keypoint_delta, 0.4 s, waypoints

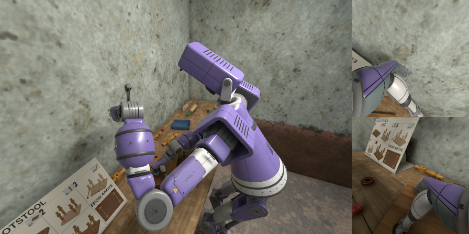R -140 798 637, -3 91 -42, -100 0 6, 71, tips 20 -11 124, 13 107 123, 6 44 74, -10 40 66. L -232 315 640, 13 34 93, 96 -26 -4, 96, tips 15 12 123, 23 -106 124, 6 -106 125, -10 -40 66. Base. Camera 1583, -2 50 87, 100 4 0

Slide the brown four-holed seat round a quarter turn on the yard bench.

R520501504533499529529500473t489497498i503496502m500500500r500499501 L500500500500500500501500500t500500500i499500500m500500500r500500500 B500500500
